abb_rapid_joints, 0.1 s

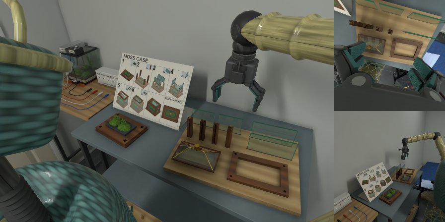R joints 151 41 50 111 -48 -83 51, 609 -182 271, 0 0 -100, 0 -100 0, 112. Torso joints 458. Camera 16 -289 660, 69 43 -59, 50 -87 -5
MoveAbsJ [151.3,40.6,49.8,111.1,-47.7,-82.9,51.4], vmax, fine, tool0;
g_MoveTo 111.9;
Set_torso [458.2];

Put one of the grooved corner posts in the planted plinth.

MoveAbsJ [151.2,40.4,49.8,111.0,-47.7,-82.8,51.4], vmax, fine, tool0;
